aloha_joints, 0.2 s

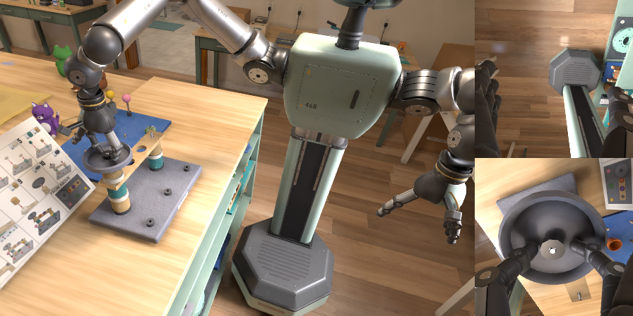R joints -24 138 0 89 -57 43 -145, 492 -546 1097, -1 0 -100, -21 -98 0, 37, tips 0 -28 145, 23 100 131, 0 26 147, -23 103 129. L joints 143 49 -127 129 -74 29 -107, 415 250 1092, 0 0 -100, 0 -100 0, 126, tips 0 76 145, 23 -74 147, 0 -74 147, -23 -74 147. Torso joints 745. Base. Camera 980 -34 1611, -75 -22 -63, -33 94 7
[2.492, 0.848, -2.217, 2.246, -1.292, 0.503, -1.865, 1.00, 0.000, 0.076, 0.145, 0.023, -0.074, 0.147, 0.000, -0.074, 0.147, -0.023, -0.074, 0.147, -0.426, 2.403, -0.006, 1.552, -0.993, 0.752, -2.531, 0.29, 0.000, -0.028, 0.145, 0.023, 0.100, 0.131, 0.000, 0.026, 0.147, -0.023, 0.103, 0.129, 0.745, 0.000, 0.000, 0.000]

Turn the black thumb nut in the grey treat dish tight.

[2.492, 0.848, -2.216, 2.246, -1.292, 0.503, -1.865, 1.00, 0.000, 0.076, 0.145, 0.023, -0.074, 0.147, 0.000, -0.074, 0.147, -0.023, -0.074, 0.147, -0.416, 2.447, -0.071, 1.570, -0.898, 0.784, -2.831, 0.29, 0.000, -0.029, 0.145, 0.023, 0.103, 0.128, 0.000, 0.026, 0.146, -0.023, 0.103, 0.129, 0.745, 0.000, 0.000, 0.000]
